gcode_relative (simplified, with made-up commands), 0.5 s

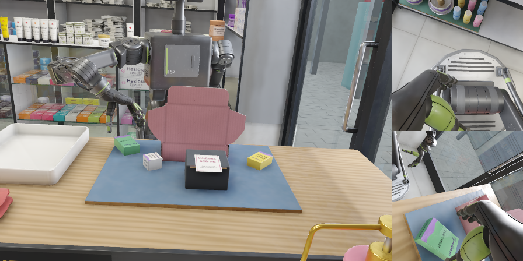R 464 -302 952, 23 11 -97, -23 97 6, 93, tips 15 -7 124, 21 101 126, 4 101 125, -13 101 122, -28 100 104. L 53 94 538, -42 -62 -66, -69 -26 68, 96, tips 15 12 123, 21 -106 124, 4 -106 125, -13 -107 122, -28 -105 102. Base. Camera 1553 -431 1357, -88 31 -35, 31 95 6

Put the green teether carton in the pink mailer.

T1 G91 G1 X1.4 Y0.1 Z-9.1 A0.2 B0.0 C0.2 S86.2
T1 M100 (thumb) -0.1 5.3 -0.8
T1 M100 (index) 0.1 -2.0 -0.1
T1 M100 (middle) 0.0 -5.1 0.0
T1 M100 (ring) 0.0 -4.2 0.0
T1 M100 (little) -0.2 -3.7 1.7
